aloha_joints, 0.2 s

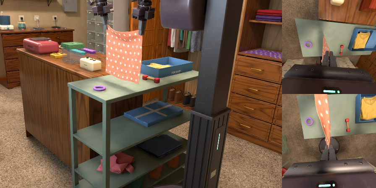R joints 127 -6 -101 119 -69 20 34, 298 57 1217, 17 -9 -98, 0 -100 9, 2. L joints 111 10 -120 63 -71 43 -36, 575 58 1216, -14 -18 -97, 0 -98 18, 2. Torso joints 939. Base. Camera -654 1027 1362, 65 -68 -33, -71 -70 5
[1.939, 0.171, -2.099, 1.106, -1.246, 0.744, -0.635, 0.02, 2.221, -0.104, -1.760, 2.074, -1.212, 0.349, 0.589, 0.02, 0.939, 0.000, 0.000, 0.000]

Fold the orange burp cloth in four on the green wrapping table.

[1.940, 0.171, -2.099, 1.106, -1.246, 0.744, -0.636, 0.00, 2.221, -0.104, -1.760, 2.074, -1.212, 0.349, 0.591, 0.00, 0.939, 0.000, 0.000, 0.000]
